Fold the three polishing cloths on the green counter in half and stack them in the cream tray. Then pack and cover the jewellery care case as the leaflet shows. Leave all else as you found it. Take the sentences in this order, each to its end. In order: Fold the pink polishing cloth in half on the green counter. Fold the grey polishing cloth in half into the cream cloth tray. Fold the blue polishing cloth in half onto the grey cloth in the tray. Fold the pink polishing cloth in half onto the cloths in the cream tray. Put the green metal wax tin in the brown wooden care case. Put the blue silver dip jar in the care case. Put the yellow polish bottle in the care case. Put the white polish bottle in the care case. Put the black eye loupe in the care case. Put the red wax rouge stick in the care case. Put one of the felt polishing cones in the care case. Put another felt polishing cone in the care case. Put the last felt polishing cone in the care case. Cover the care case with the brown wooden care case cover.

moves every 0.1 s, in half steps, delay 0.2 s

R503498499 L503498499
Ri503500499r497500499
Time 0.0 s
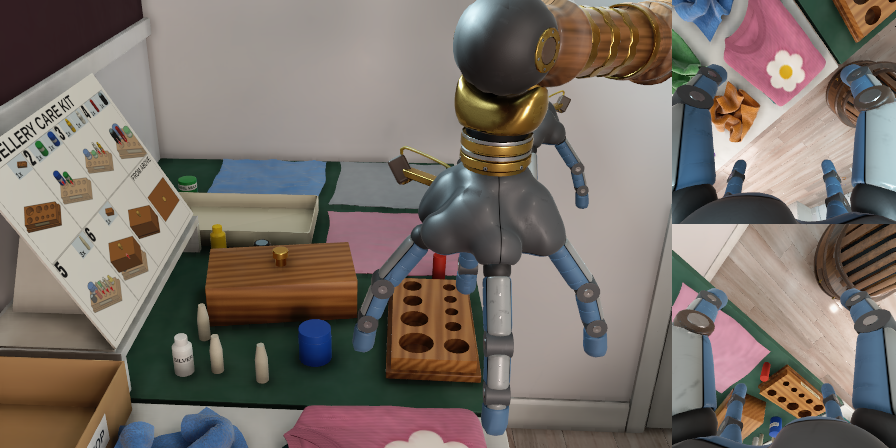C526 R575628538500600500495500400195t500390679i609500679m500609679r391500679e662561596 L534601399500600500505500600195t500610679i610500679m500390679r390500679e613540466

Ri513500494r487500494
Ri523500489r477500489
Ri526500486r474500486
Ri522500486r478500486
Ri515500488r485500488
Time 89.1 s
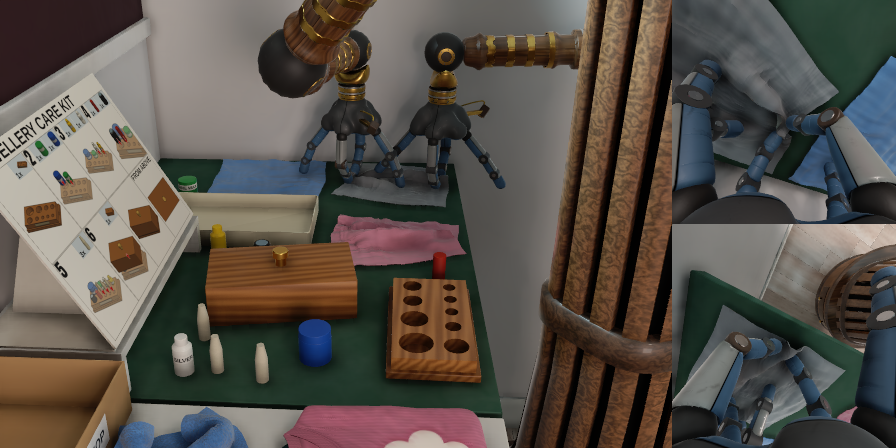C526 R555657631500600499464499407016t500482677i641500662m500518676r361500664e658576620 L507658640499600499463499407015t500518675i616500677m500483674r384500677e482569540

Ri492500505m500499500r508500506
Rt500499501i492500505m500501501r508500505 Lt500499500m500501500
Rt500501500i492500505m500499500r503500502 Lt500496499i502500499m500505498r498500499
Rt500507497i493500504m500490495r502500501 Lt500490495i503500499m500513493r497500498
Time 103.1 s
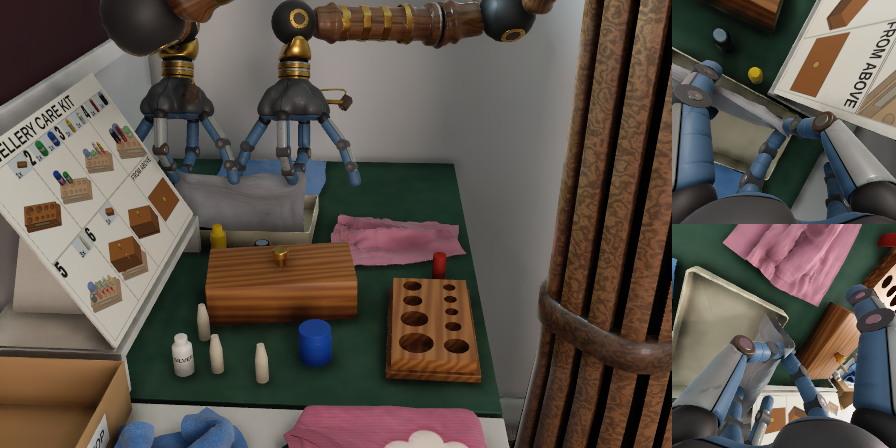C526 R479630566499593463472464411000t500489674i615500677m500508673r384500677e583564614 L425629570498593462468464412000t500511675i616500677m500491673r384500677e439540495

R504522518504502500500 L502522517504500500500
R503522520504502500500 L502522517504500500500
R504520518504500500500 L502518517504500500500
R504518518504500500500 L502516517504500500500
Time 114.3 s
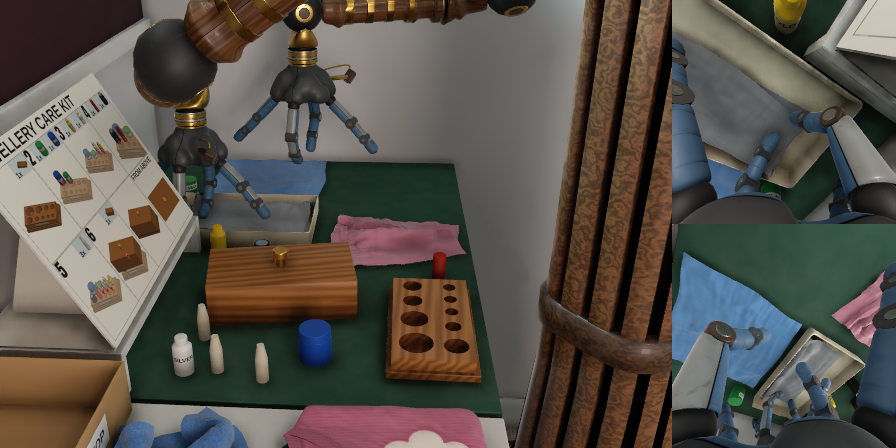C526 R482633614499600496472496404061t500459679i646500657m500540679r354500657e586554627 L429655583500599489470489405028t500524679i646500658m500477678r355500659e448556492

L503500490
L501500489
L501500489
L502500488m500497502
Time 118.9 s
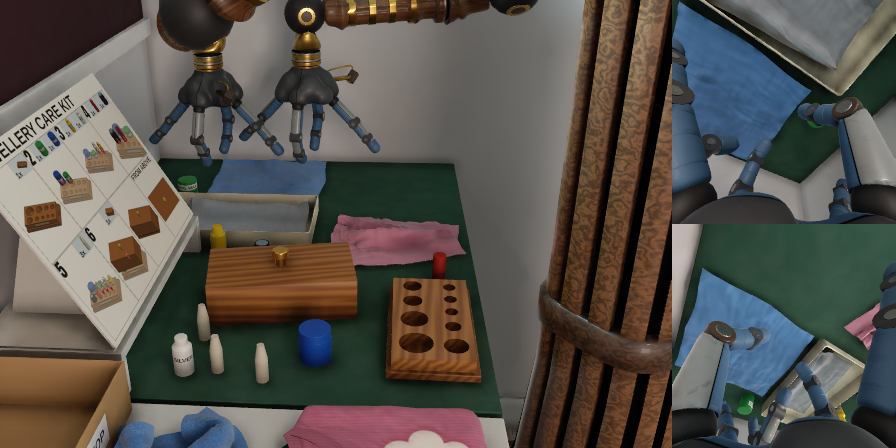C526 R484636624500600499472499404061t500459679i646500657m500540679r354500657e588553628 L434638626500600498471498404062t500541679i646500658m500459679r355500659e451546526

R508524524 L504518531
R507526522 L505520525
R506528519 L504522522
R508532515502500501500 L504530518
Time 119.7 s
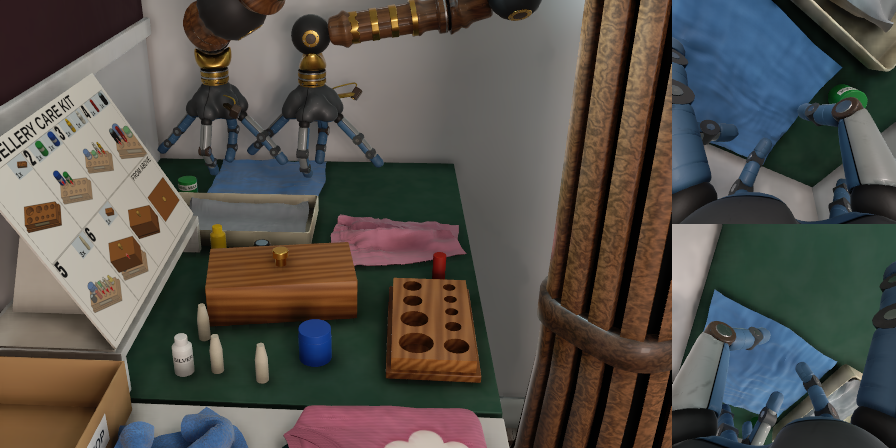C526 R486650635500600500472500404061t500459679i646500657m500540679r354500657e588556626 L434649639500600500472500404062t500541679i646500658m500459679r355500659e462546543

R502512501 L504512502
R503504499 L501502498
hold
hold
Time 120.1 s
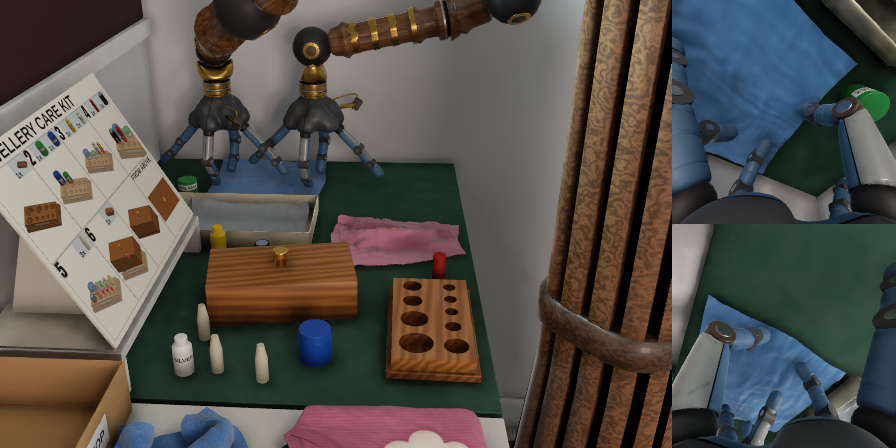C526 R486655636500600500472500404061t500459679i646500657m500540679r354500657e587557624 L434655641500600500472500404062t500541679i646500658m500459679r355500659e466547547

hold
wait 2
L505494498
hold
hold
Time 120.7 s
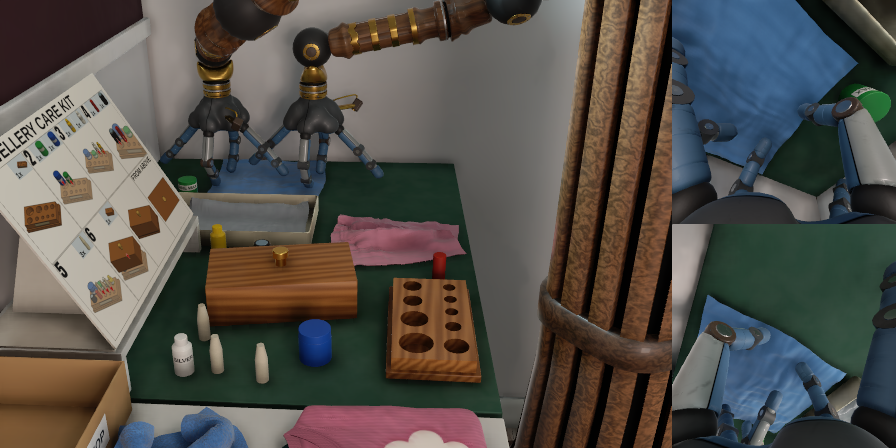C526 R486655636500600500472500404061t500459679i646500657m500540679r354500657e587557624 L434655641500600500472500404062t500541679i646500658m500459679r355500659e466547547

hold
L504498497
R503500499 L504500497
R503502499 L504502497
R503504499 L504502497
L504502497
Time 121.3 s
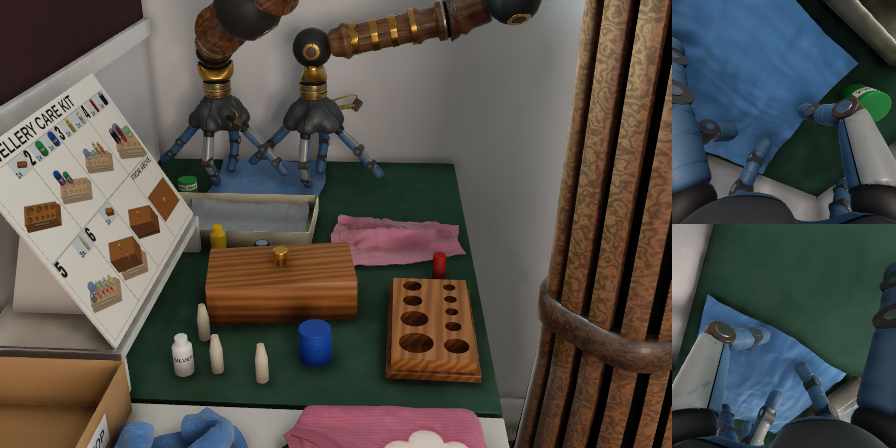C526 R486655636500600500472500404061t500459679i646500657m500540679r354500657e587557624 L434656641500600500472500404062t500541679i646500658m500459679r355500659e466548547

R503500499 L504500497
R503500499 L504500497
R504502497 L504500497
R504502500 L504502497
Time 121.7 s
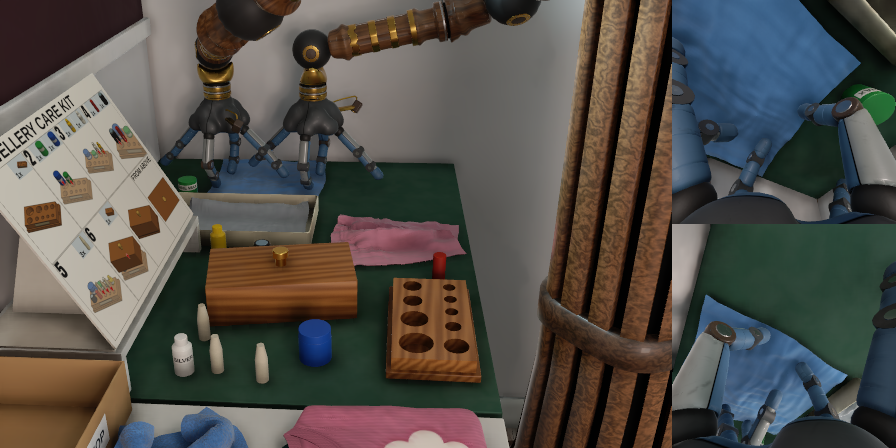C526 R486656636500600500472500404061t500459679i646500657m500540679r354500657e587558624 L434657641500600500472500404062t500541679i646500658m500459679r355500659e467548548

R504502500
R503502499 Lm499500500
R503504499
hold
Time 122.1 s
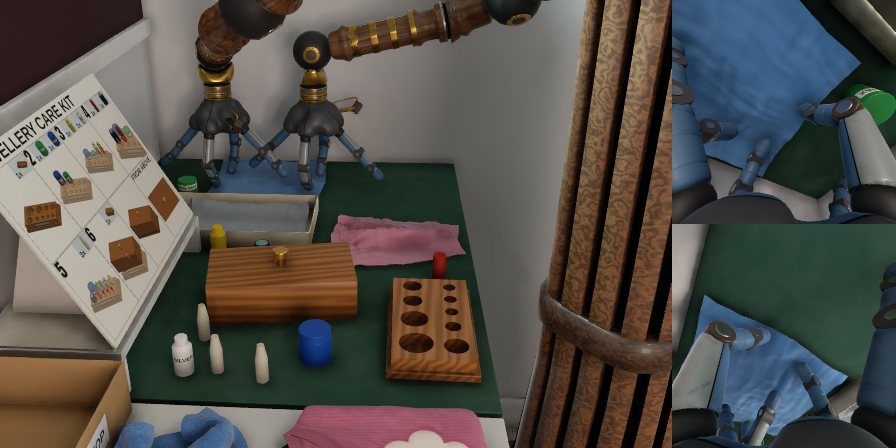C526 R486657636500600500472500404061t500460679i646500657m500540679r354500657e587558623 L434657641500600500473500404062t500541679i646500658m500459679r355500659e468547549

R503502499
Rt500499501
Rm500501501
hold
Rt500498501
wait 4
Lm499500500
Rt500497500 Lm499500499
hold
Rt500497501m500501500
hold
Rt500504501m500495500 Lt500495500m500504501
Rt500510500m500489500 Lt500489500m501510501
Rt500512500m500488500 L504502497t500491500m501511500
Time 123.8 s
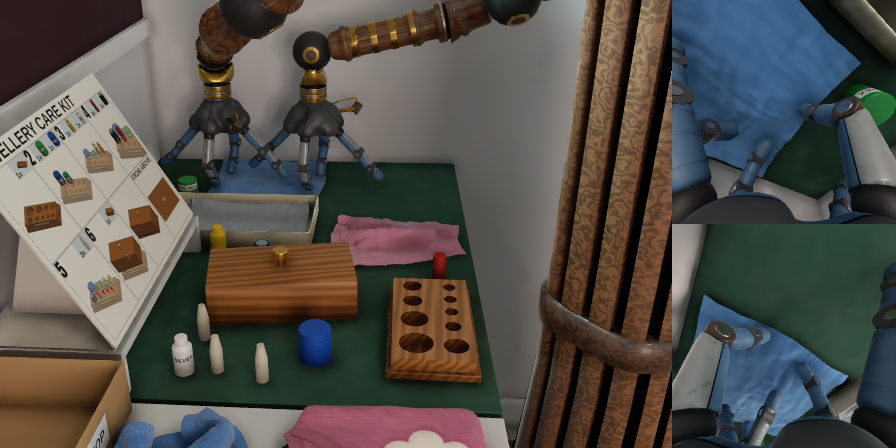C526 R486657636500600500472500404061t500459678i646500657m500540679r354500657e586558623 L434657641499600499473499404061t500541679i646500658m499459678r355500659e468547549

Rt500500499m500487499 Lt500502500m500513500
Rt500500499m500490499 Lt500496499m500505498r499500499
R503502495t500506498i498500502m500495498r501500501 Lt500492497i495500504m500507496r501500501
Rt500511498i493500506m500493496r505500504 Lt500488497i492500506m500509495r506500505
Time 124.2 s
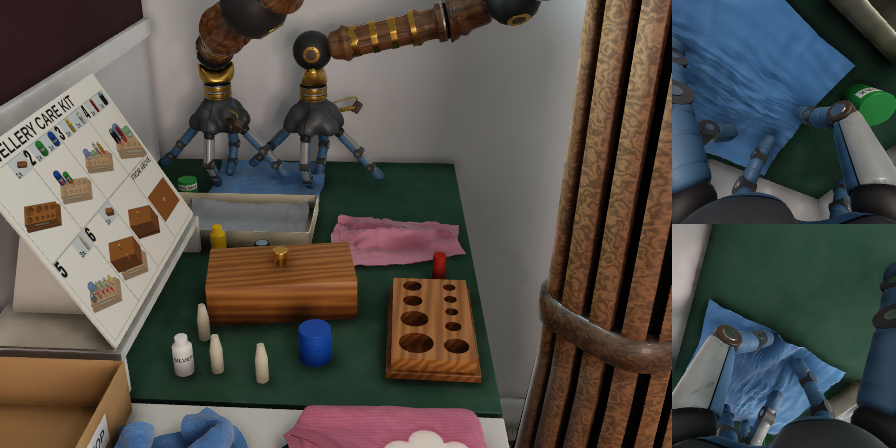C526 R486657636500600501472501404044t500465679i646500657m500529679r354500657e586558623 L434657641499600500472500404046t500535679i646500658m500469680r355500659e468547549

Rt500511497m500493495r509500508 Lt500491497i492500506r509500508
Rt500507498i492500506m500494497 Li492500506r509500507
R503500499t500504499i492500506r508500506 Lt500497499i492500506r508500506
R503498499t500497502i507500494m500506504r493500494 L504496497500500500500t500504503i509500493m500494504r491500492
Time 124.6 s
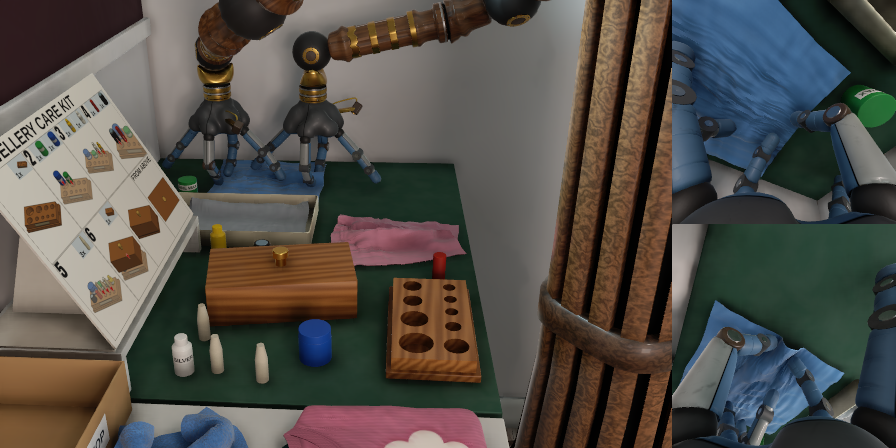C526 R486657636500600500472500404027t500474677i640500662m500521675r359500662e587558623 L434657640500600500473499404028t500525676i638500663m500477675r362500664e468548549

Rt500500503m500504505 Lt500506503m500497504
Rm500502503 Li511500492
Rt500502501m500498501 Lm500502501
Rt500501500i501500499m500499500 Lm500503501
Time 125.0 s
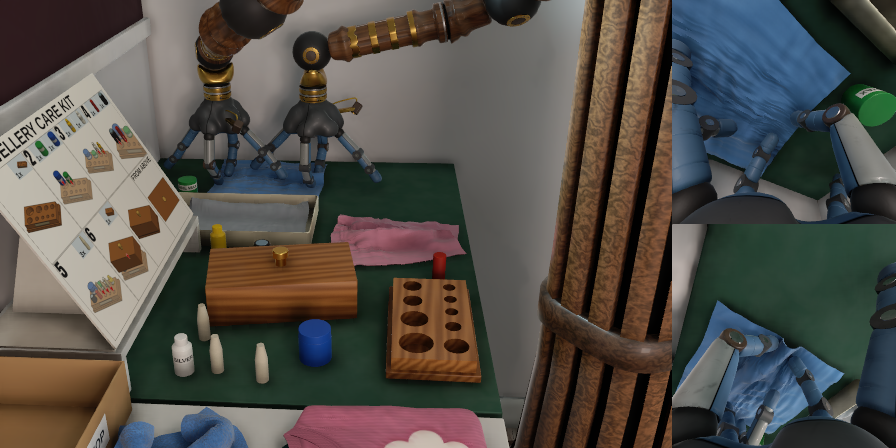C526 R486657636500600500472500404028t500476678i644500659m500523678r356500659e587558623 L434657641500600499473499404032t500527678i644500659m500475678r361500664e468547549

Rt500504498i497500502m500494497r502500501 Lt500501500m500499500
Rt500507497i492500506m500490495r506500505 Lt500497499i498500502m500504498r496500497
Ri492500506r508500506 Lt500493498i494500505m500508496r501500500
Ri492500506r508500506 Lt500493498i492500507m500509496r505500504
Ri492500506m500497499r508500506 Li492500506r508500506
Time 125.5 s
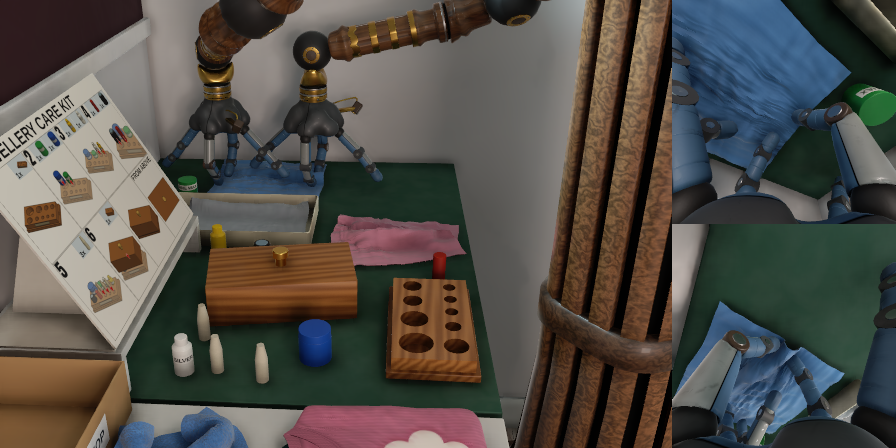C526 R486657636500600500472500404022t500478678i644500659m500520677r356500659e587558623 L434657641500600500473500404033t500529678i646500657m500476678r359500662e468547549

Ri492500505r508500506 Lt500497499i492500506m500504498r508500506
Rt500501500i492500505r508500505 Li492500506r508500506
Ri492500505r508500505 Lt500503503i510500492m500494505r489500491
Ri493500504m500499500r508500505 Lt500501503
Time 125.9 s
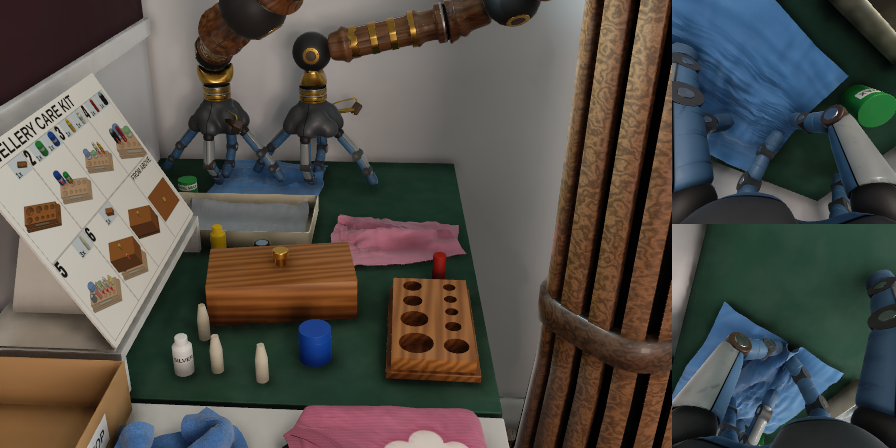C526 R486657636500600500472500404010t500483676i634500666m500513674r365500666e587558623 L434657641500600499473499404018t500522676i638500665m500485674r364500665e468548549

Rt500501500i493500504r508500505 Lt500500502
Ri493500504r509500505 Lt500501501m500500501
Rm500499500r506500503 Lt500498499i499500501m500506498r502500502
Rt500504498i496500503m500494498r503500501 Lt500495497i494500505m500510495r508500506
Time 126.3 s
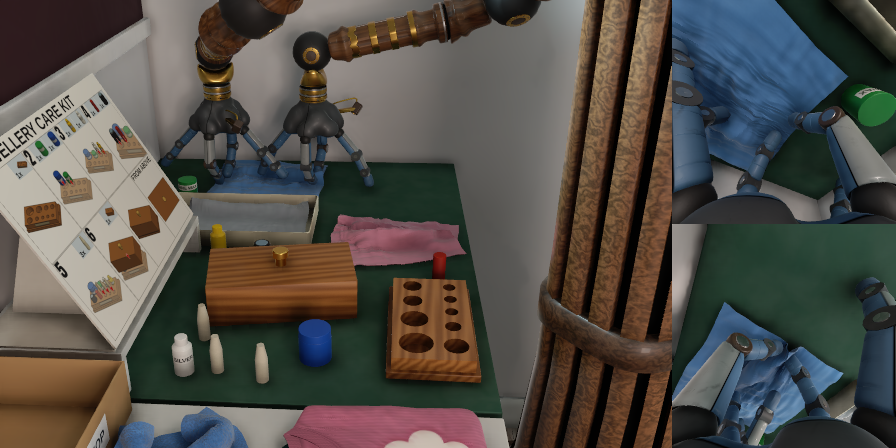C526 R486657636500600500472500404008t500484676i624500672m500512674r376500673e587558623 L434657641500600499473499404021t500521678i645500659m500481678r356500659e468547549

Rt500510494i499500501m500487492 Li490500508
Rt500511493i498500501m500484490r501500500 Lr508500506
Rt500510495i498500501r502500501 Lt500503503i506500495m500490504r493500494
Ri498500501 Lm500489505
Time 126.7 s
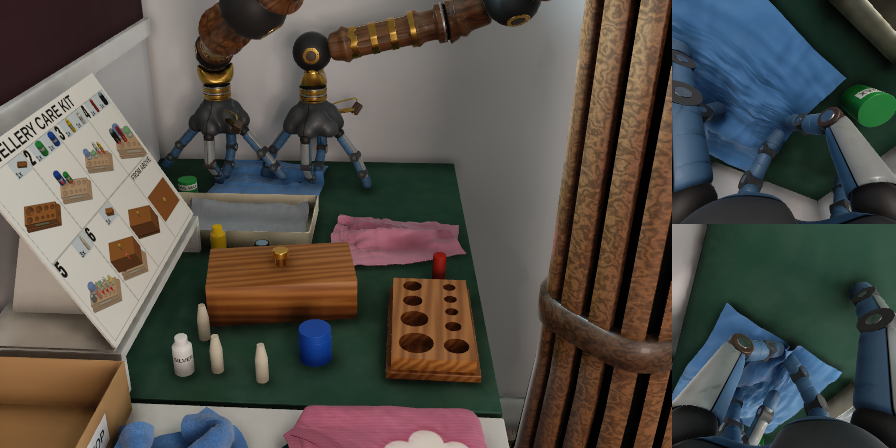C526 R486657636500600500472500404001t500487674i619500676m500508673r382500676e587558623 L434657641500600499473499404009t500518676i640500663m500489674r361500663e468548549

Rt500509495i498500501
Rt500509494m500486491 Lt500504503
Rr501500500 Lm500497502
R503496499 L504496497m500497502
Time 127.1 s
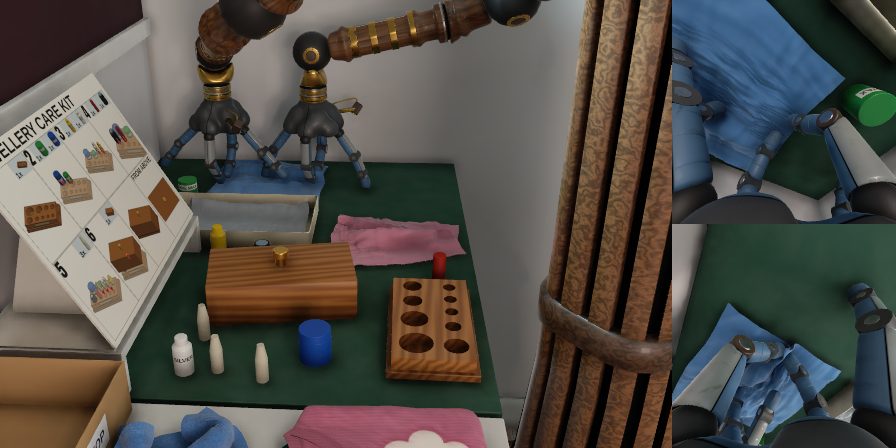C526 R486657636500600500472500404000t500489675i617500676m500508673r383500677e587558623 L434657641500600500473499404016t500518677i645500659m500482677r356500659e468547549

R503492499i499500500 Lt500505502
R503486499 Lm500497501
R501480498 Lt500504502m500497501
R500474500
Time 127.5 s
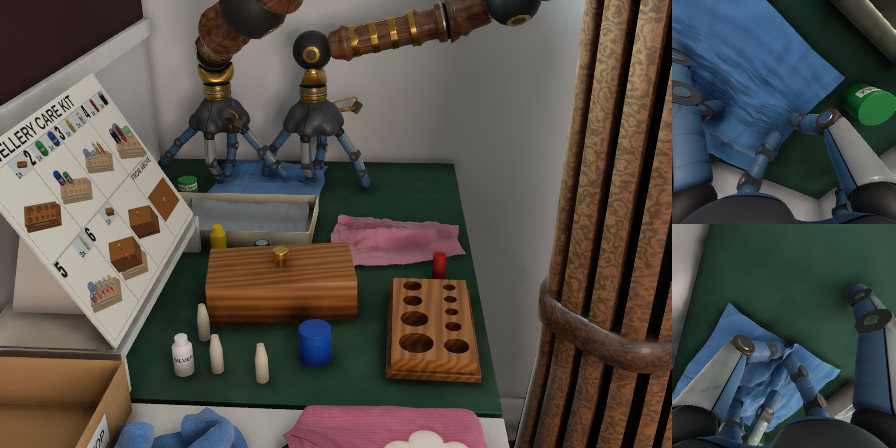C526 R486656636500600500472500404000t500488674i615500677m500508673r385500677e587558623 L434657641500600500473499404020t500520679i646500658m500480679r355500658e468547549

R500472500 Lm500497501
R500472500
R501476498
R501482498
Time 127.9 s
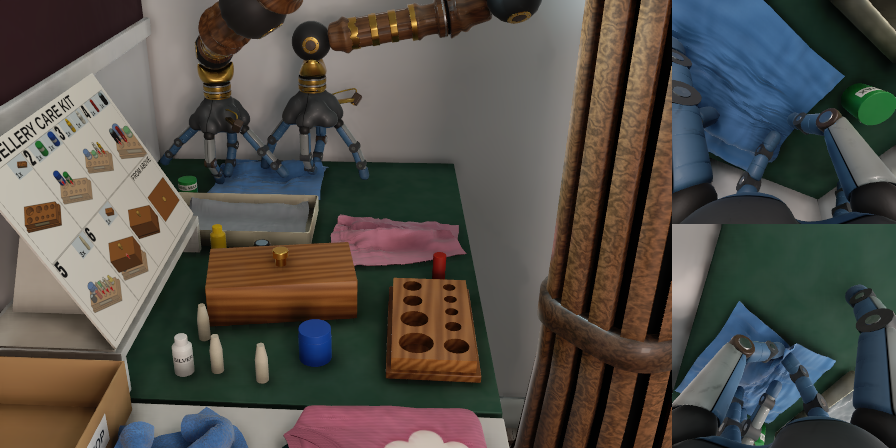C526 R486651636500600500472500404000t500488674i615500677m500508673r385500677e588557625 L434657641500600500473499404022t500520679i646500658m500479679r355500658e468547549

Lt500504501
hold
Lm500499501
hold
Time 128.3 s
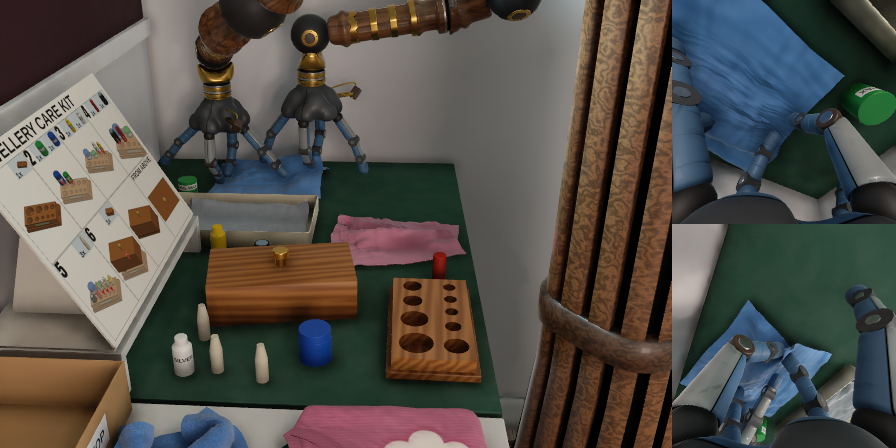C526 R485648636500600500472500404000t500488674i615500677m500508673r384500677e588556626 L434657641500600500473499404023t500521679i646500658m500478679r355500658e468547549

Lt500503501m500498501
L503500495t500509501m500491501
L503502495t500510501m500490501
L505502496t500511501m500489501
L505502496m500491500
Lm500493501
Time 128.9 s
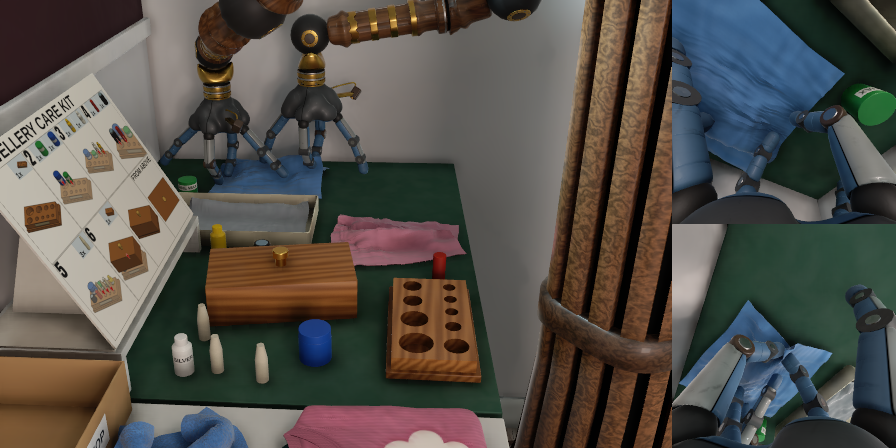C526 R485648636500600500472500404000t500488674i615500677m500508673r384500677e588556626 L434657641500600500473500404031t500526678i646500658m500475679r355500658e468547549

L505502496t500504501m500498500
Lt500498500i498500501m500506499r502500502
L505502496t500494498i494500505m500510496r506500505
Li492500506m500510496r508500506
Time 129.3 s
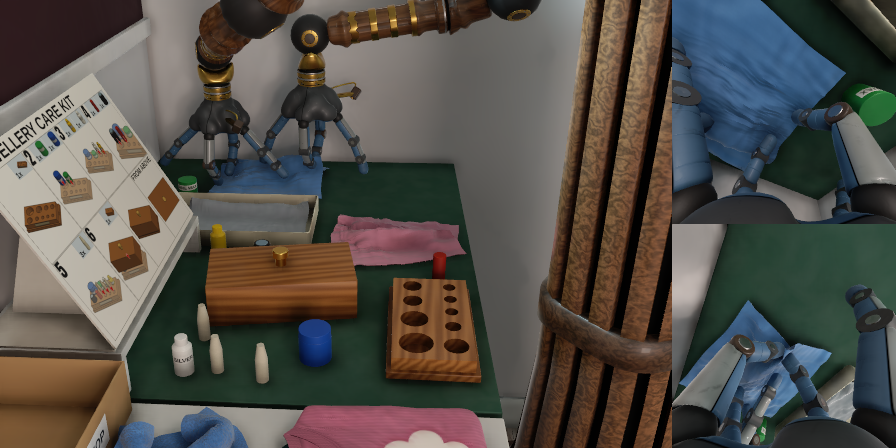C526 R485649636500600500472500404000t500488674i615500677m500508673r384500677e588556626 L434657641500600499473499404038t500529677i646500658m500471677r355500658e468547550

L504502497i492500506m500507498r508500506
Li492500506r508500506
Li492500506m500501500r508500505
Lt500505503i510500492m500493504r490500493
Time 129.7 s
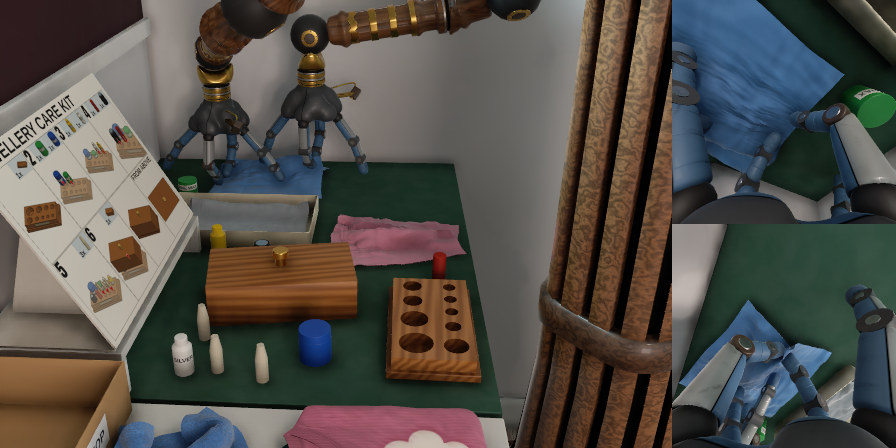C526 R485648636500600500472500404000t500488674i615500677m500508673r384500677e588556626 L434658640500600499473499404024t500525676i638500664m500481674r362500663e469547550

Lt500504503m500491504r490500492
Lt500504504r490500492
Lt500501502m500500502r497500497
Lt500495501m500507501
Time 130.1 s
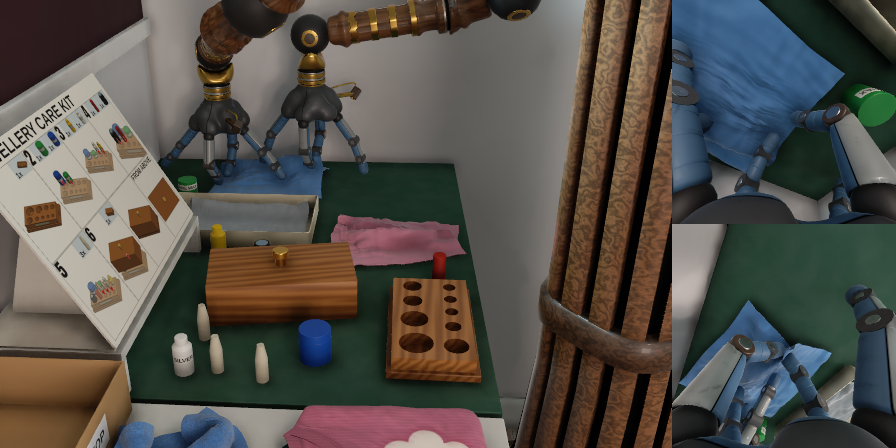C526 R485648636500600500472500404000t500488674i615500677m500508673r384500677e588556626 L434657641500600499473499404029t500526677i641500661m500477677r357500660e469547550

Lt500497500m500500501
Lt500495498i498500502m500505497r497500497
L505504496t500490496i492500506m500510495r502500501
Lm500511495r506500505
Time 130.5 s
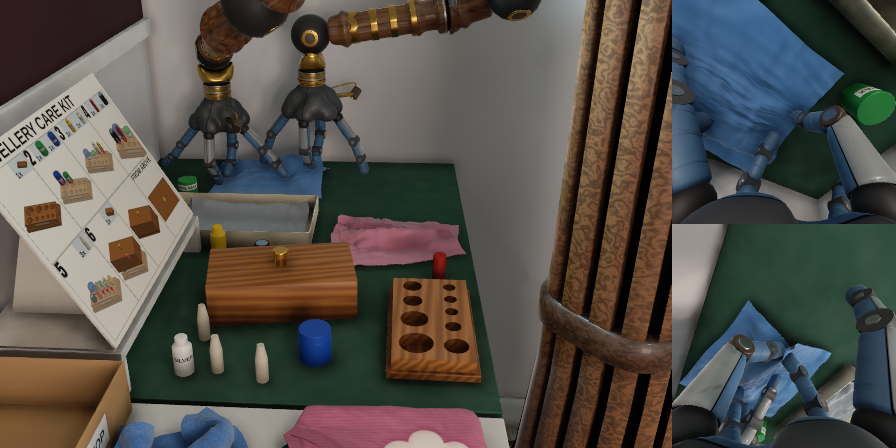C526 R485648636500600500472500404000t500488674i615500677m500508673r384500677e588556626 L434657641500600499473499404027t500525679i646500658m500478679r358500661e469547550

Li492500506m500507497r507500505
Li492500506r505500504
L504494497t500503503i508500494m500494505r489500490
Lt500504502m500493504r485500488
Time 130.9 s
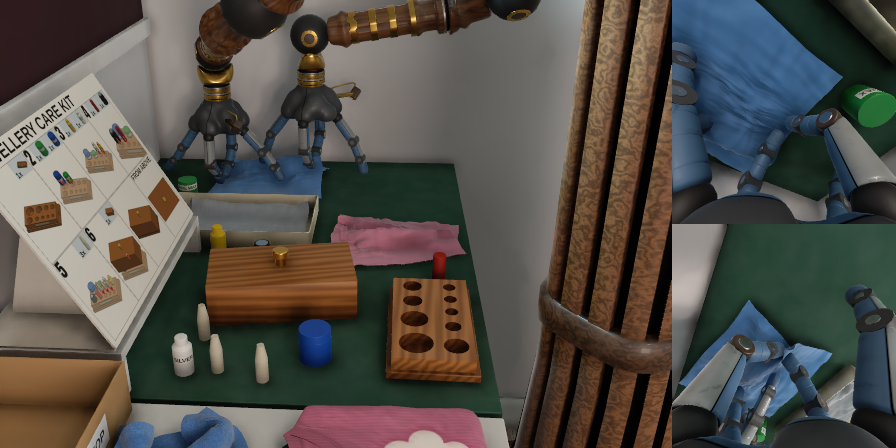C526 R485649636500600500472500404000t500488674i615500677m500508673r384500677e588556626 L434658641500600499473499404009t500516676i637500664m500487674r367500668e469547550

L505496496t500501500i506500496m500499501r489500491
Lt500496498i493500505m500508496r499500499
Li492500506m500508496r507500506
Li492500506r508500506
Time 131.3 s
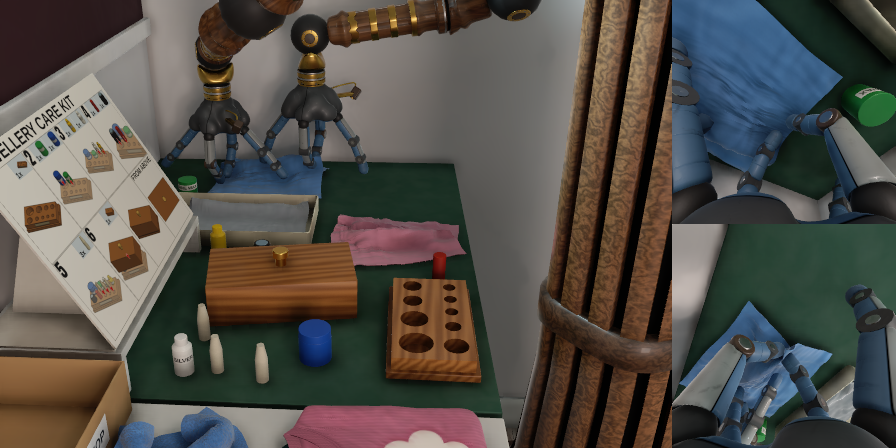C526 R485649636500600500472500404000t500488674i615500677m500508673r384500677e588556626 L434657641500600499473499404014t500518677i644500660m500484677r358500661e468548549

Li492500505m500502499r508500506
L504496497t500505503i510500492m500492505r493500494
Lm500493504r489500491
Lt500502501i509500493m500497502r492500493
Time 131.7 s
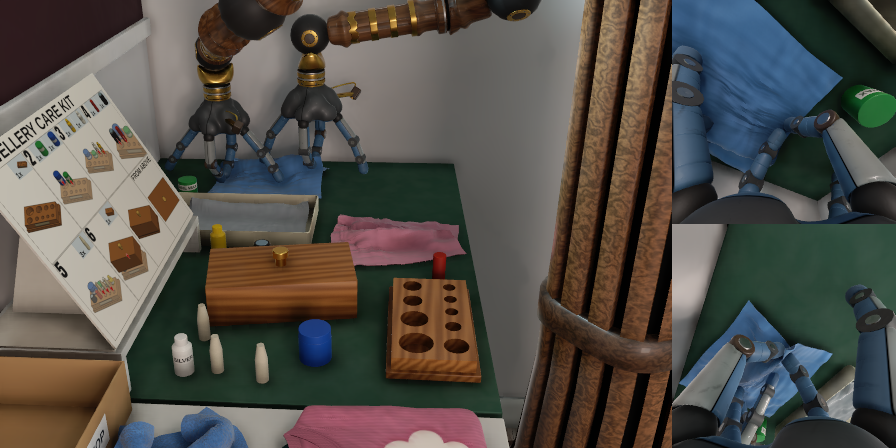C526 R485649636500600500472500404000t500488674i615500677m500508673r384500677e588556626 L434657641500600500473499404003t500513675i633500668m500490674r366500667e468548549

L504492497m500500499r497500497
L504486497t500504501i501500500m500497501r498500499
L502482496t500506502i502500498m500493502r497500498
L503480495t500506502i503500498m500492503
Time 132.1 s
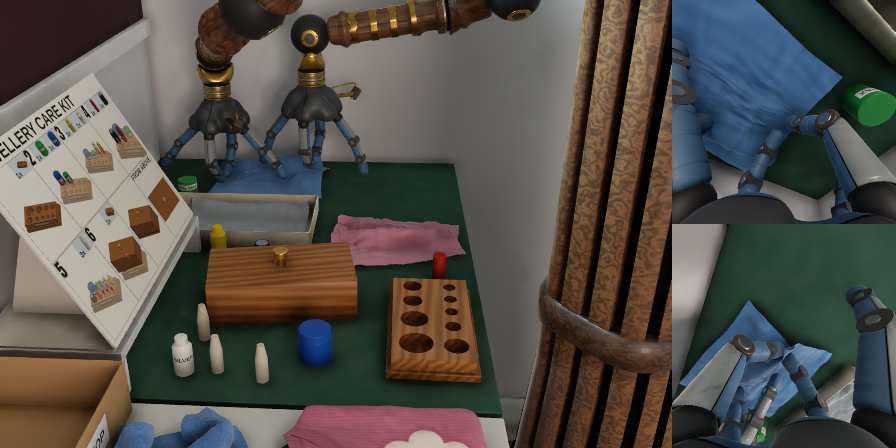C526 R485649636500600500472500404000t500488674i615500677m500508673r384500677e588556626 L434657641500600499473499404011t500516677i643500660m500485677r357500660e468548549

L505484498r499500499
L505492498
Lm500499500
Lr498500498
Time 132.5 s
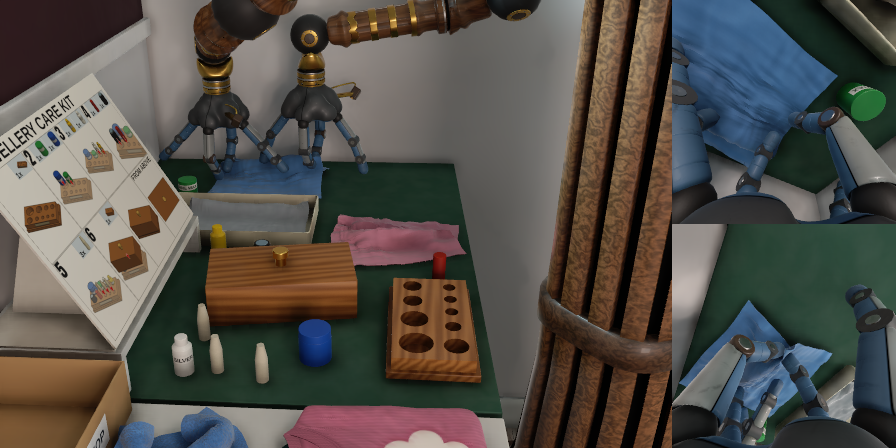C526 R485648636500600500472500404000t500488674i615500677m500508673r384500677e588556626 L434654641500600500473500404025t500522679i646500657m500478679r355500658e466547547

hold
Lt500506500m500494500
R503498499 L503496499t500512500m500488500
R504500502500502500500 L504498502t500516500m500484500
R503500504 L505498503497502501500t500516500m500483500
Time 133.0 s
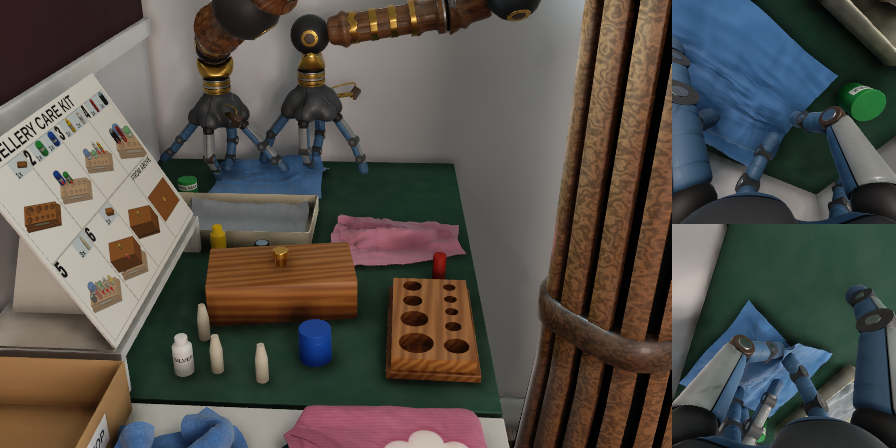C526 R485649636500600500472500404000t500488674i615500677m500508673r384500677e588556626 L434654641500600500473499404031t500526679i646500657m500475679r357500660e466547547

R502500505500502500500 L507498504t500510500
R503502506500502500500 L507498504500502500500
R503502504500504500500 L505498503500502500500
R503502504 L505498503500502500500
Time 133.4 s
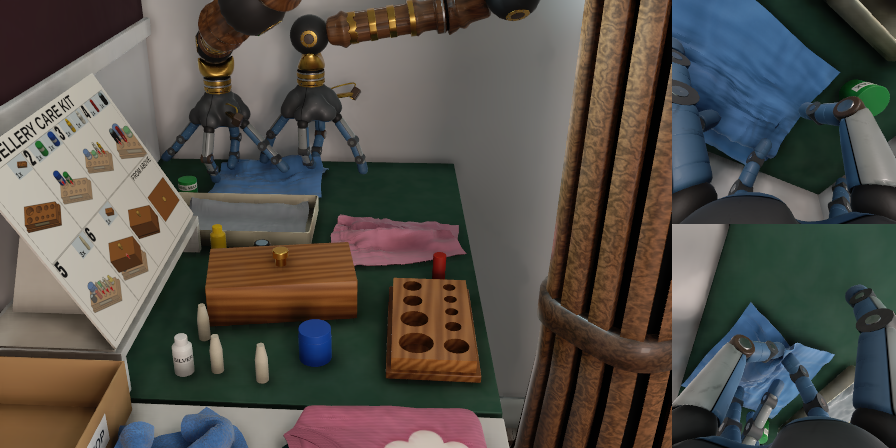C526 R485649637500600500470500404000t500488674i615500677m500508673r384500677e587556626 L434654642500600498472498404066t500543679i646500657m500457679r357500660e468546550

R502500505500502500500 L506498505500502500500
R503500506500502500500 L504498505499502502500
R503502504500502500500 L507496504499502502500
R503502504500504500500 L506496501500502500500
